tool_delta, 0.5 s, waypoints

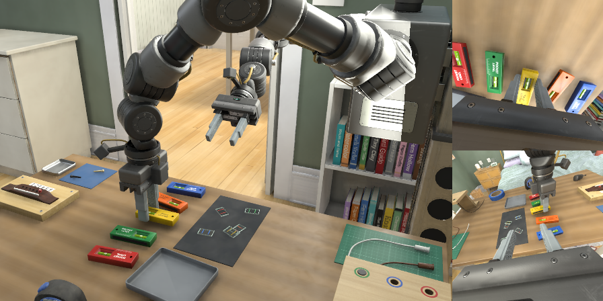R -10 372 857, -38 42 -82, -91 0 42, 50. L -162 475 708, 0 100 0, 36 0 93, 29. Camera 1280, 0 43 90, 100 0 0

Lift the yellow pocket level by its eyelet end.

R500500500 L474533438500500434471
